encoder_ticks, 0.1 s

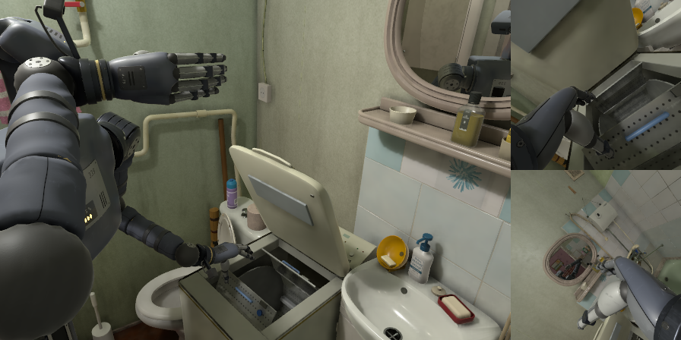R joints 109 32 -48 139 -128 90 -22, 359 11 1596, 36 93 -5, 93 -36 8, 96, tips 15 -12 123, 21 106 124, 4 106 125, -13 107 122, -28 104 102. L joints -27 19 -13 108 -54 -60 90, 364 355 859, 30 30 -90, -64 -63 -43, 96, tips 15 12 123, 21 -106 124, 4 -106 125, -13 -107 122, -28 -104 102. Torso joints 869. Camera 555 -589 1688, -13 90 -43, 99 14 0
3292,2413,1507,3630,596,3072,1795,96,15,-12,123,21,106,124,4,106,125,-13,107,122,-28,104,102,1738,2269,1899,3274,1428,1366,3071,96,15,12,123,21,-106,124,4,-106,125,-13,-107,122,-28,-104,102,869

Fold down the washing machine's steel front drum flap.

3292,2414,1508,3631,597,3073,1795,96,15,-12,123,21,106,124,4,106,125,-13,107,122,-28,104,102,1785,2283,1906,3184,1437,1411,3106,96,15,12,123,21,-106,124,4,-106,125,-13,-107,122,-28,-104,102,869
